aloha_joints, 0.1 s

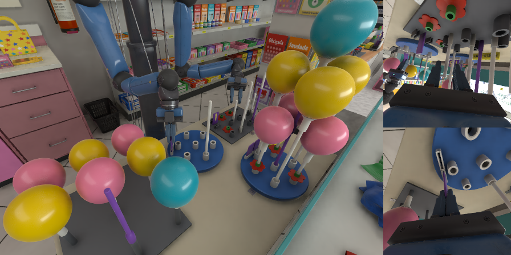R joints -29 16 98 -16 -98 44, 546 -27 862, 36 -12 -92, 33 95 0, 6. L joints 57 -10 116 57 -96 -75, 398 363 877, 72 -43 -54, 50 86 -1, 30. Torso joints 647. Base. Camera 1042 -146 1314, -73 30 -62, 37 93 1
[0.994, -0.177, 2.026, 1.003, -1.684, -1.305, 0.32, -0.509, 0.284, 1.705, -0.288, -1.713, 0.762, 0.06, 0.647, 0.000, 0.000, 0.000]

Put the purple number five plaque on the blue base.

[0.994, -0.177, 2.026, 1.003, -1.684, -1.305, 0.32, -0.536, 0.248, 1.730, -0.340, -1.666, 0.783, 0.00, 0.646, 0.000, 0.000, 0.000]
